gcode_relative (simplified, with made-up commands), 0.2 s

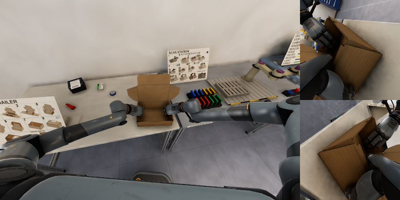R 556 -118 29, 50 -1 -86, -11 99 -7, 4, tips 15 41 121, 25 62 123, 6 61 123, -14 60 119. L 528 124 30, 48 11 -87, -11 99 6, 4, tips 15 -42 122, 25 -63 123, 6 -62 121, -14 -62 120. Base. Head 4 50. Camera 124 5 666, 65 4 -76, 6 -100 0

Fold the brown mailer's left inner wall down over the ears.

T1 G91 G1 X-0.1 Y-0.2 Z-1.5 A-3.1 B3.0 C-0.2 S0.0
T1 M100 (thumb) 0.4 -0.5 1.3
T2 G91 G1 X-0.1 Y-0.5 Z-0.7 A2.1 B3.4 C0.1 S0.0
